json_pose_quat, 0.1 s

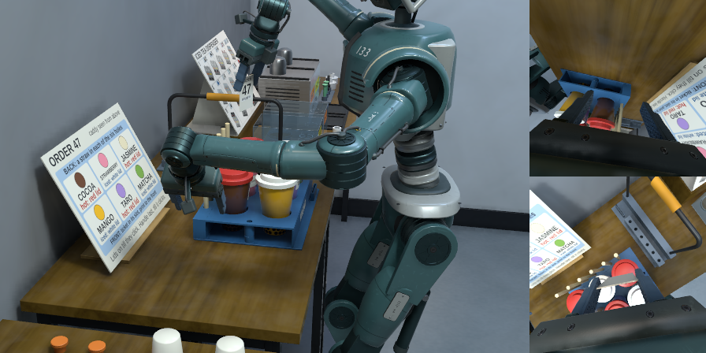R 391 -80 310, 31 -18 -93, -52 -85 0, 60. L 471 301 147, -11 -56 -82, 98 -18 -1, 83. Base. Camera 325 1662 769, 1 -93 -38, -100 -1 1
{"right": {"position": [0.391, -0.080, 0.310], "rotation": [0.047, 0.947, -0.266, 0.174], "gripper": 0.060}, "left": {"position": [0.471, 0.301, 0.147], "rotation": [0.189, 0.731, 0.613, -0.232], "gripper": 0.083}, "base": [0.000, 0.000, 0.000]}

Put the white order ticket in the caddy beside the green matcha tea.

{"right": {"position": [0.360, -0.053, 0.315], "rotation": [0.034, 0.966, -0.190, 0.171], "gripper": 0.058}}
